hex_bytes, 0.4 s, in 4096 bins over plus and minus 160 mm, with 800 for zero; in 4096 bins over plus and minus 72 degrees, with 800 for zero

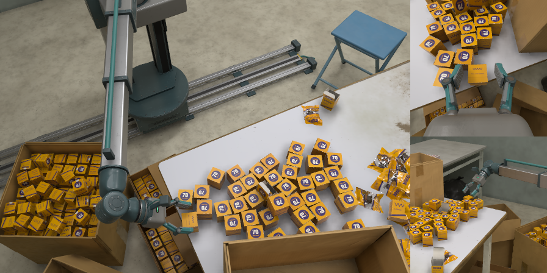R -96 982 372, 82 57 8, 10 0 -99, 66. Camera 1062, -4 83 55, 100 4 0

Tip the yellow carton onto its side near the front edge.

6747E88F88008008004FA
